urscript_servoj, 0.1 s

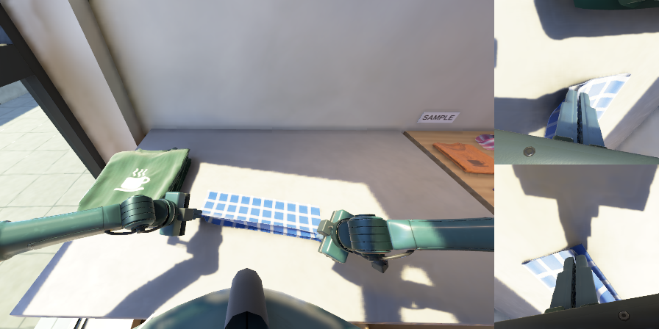R joints 77 60 -114 131 -150 63 -151, 384 -215 830, 46 4 -89, -78 50 -38, 2. L joints 56 58 -88 116 -143 41 154, 458 157 829, 51 -38 -77, 82 -8 57, 2. Torso joints 405. Base. Head 0 41. Camera 113 0 1340, 75 0 -66, 0 -100 0
servoj([1.3435, 1.0519, -1.9964, 2.2838, -2.6121, 1.1011, -2.6273]) # right
rq_move(251) # right
servoj([0.9743, 1.0083, -1.5279, 2.0230, -2.4893, 0.7077, 2.6844]) # left
rq_move(250) # left
set_torso([0.405])
set_base([0.000, 0.000, 0.0000])
set_head([-0.0008, 0.7218])

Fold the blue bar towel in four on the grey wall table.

servoj([1.3415, 1.0546, -1.9978, 2.2819, -2.6151, 1.0972, -2.6285]) # right
rq_move(214) # right
servoj([0.9746, 1.0111, -1.5282, 2.0233, -2.4875, 0.7056, 2.6822]) # left
rq_move(215) # left
set_head([-0.0008, 0.7229])
